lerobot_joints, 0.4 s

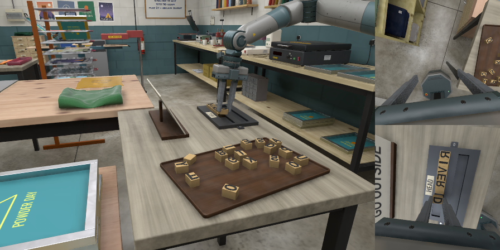R joints 54 113 -76 98 -81 62 -80, 294 -774 49, 11 -5 -99, -91 40 -12, 31. L joints 101 3 -82 85 -80 99 -97, 565 -98 219, 0 0 -100, 0 -100 0, 128. Torso joints 682. Base. Camera 1047 -86 361, -59 -72 -35, -77 64 -1
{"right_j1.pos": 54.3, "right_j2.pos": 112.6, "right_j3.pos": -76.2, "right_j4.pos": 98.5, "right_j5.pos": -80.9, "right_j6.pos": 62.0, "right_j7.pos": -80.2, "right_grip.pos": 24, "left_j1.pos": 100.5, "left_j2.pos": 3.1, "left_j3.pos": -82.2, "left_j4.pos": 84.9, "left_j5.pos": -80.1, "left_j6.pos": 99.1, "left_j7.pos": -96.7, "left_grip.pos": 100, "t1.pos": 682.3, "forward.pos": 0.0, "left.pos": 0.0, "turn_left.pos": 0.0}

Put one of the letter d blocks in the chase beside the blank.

{"right_j1.pos": 54.1, "right_j2.pos": 112.2, "right_j3.pos": -77.8, "right_j4.pos": 97.9, "right_j5.pos": -80.4, "right_j6.pos": 60.5, "right_j7.pos": -81.2, "right_grip.pos": 1, "left_j1.pos": 100.5, "left_j2.pos": 3.1, "left_j3.pos": -82.2, "left_j4.pos": 85.0, "left_j5.pos": -80.1, "left_j6.pos": 99.1, "left_j7.pos": -96.6, "left_grip.pos": 100, "t1.pos": 682.3, "forward.pos": 0.0, "left.pos": 0.0, "turn_left.pos": 0.0}
